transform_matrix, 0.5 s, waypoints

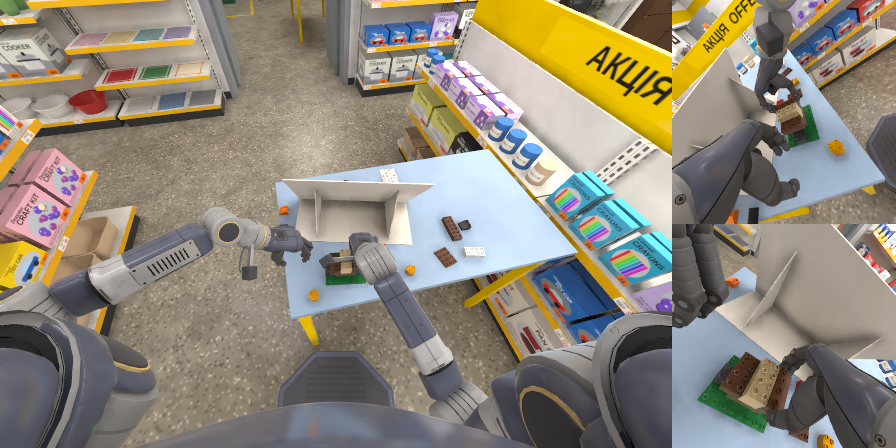R 427 -59 850, 1 1 -100, 100 4 1, 57, tips 15 10 124, 25 82 125, 7 83 125, -10 43 56, -22 42 51. L 400 119 893, 0 0 -100, -34 94 0, 42, tips 15 -18 124, 23 -75 125, 6 -76 125, -10 -40 66, -22 -39 59. Base. Head 0 56. Camera 104 1 1513, 56 0 -83, 0 -100 0
right matrix: -0.041 0.999 0.007 0.427 0.999 0.041 0.009 -0.059 0.009 0.008 -1.000 0.850; gripper: 0.057; thumb: 0.015 0.010 0.124; index: 0.025 0.082 0.125; middle: 0.007 0.083 0.125; ring: -0.010 0.043 0.056; little: -0.022 0.042 0.051
left matrix: -0.939 -0.344 -0.001 0.400 -0.344 0.939 -0.003 0.119 0.002 -0.003 -1.000 0.893; gripper: 0.042; thumb: 0.015 -0.018 0.124; index: 0.023 -0.075 0.125; middle: 0.006 -0.076 0.125; ring: -0.010 -0.040 0.066; little: -0.022 -0.039 0.059
base: 0.000 0.000 0.000
head: 0.001 0.977

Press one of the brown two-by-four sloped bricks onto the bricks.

right matrix: -0.040 0.999 -0.007 0.424 0.999 0.040 -0.005 -0.059 -0.005 -0.007 -1.000 0.835; gripper: 0.043; thumb: 0.018 0.049 0.115; index: 0.023 0.061 0.122; middle: 0.006 0.064 0.120; ring: -0.010 0.042 0.056; little: -0.021 0.042 0.051
left matrix: -0.939 -0.344 -0.001 0.400 -0.344 0.939 -0.003 0.120 0.002 -0.003 -1.000 0.893; index: 0.024 -0.076 0.125; little: -0.021 -0.039 0.058
base: 0.000 0.000 0.001
